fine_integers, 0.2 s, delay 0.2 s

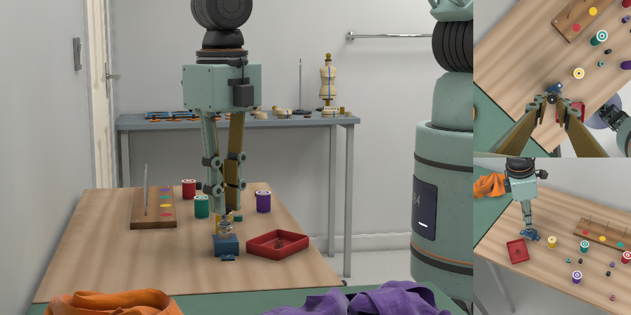R 575 164 101, 0 0 -100, -78 -62 0, 25. Camera 683 1279 389, -11 -98 -19, -99 12 -1
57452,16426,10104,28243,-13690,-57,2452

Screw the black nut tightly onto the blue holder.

57454,16438,10116,22460,-21919,9,2039
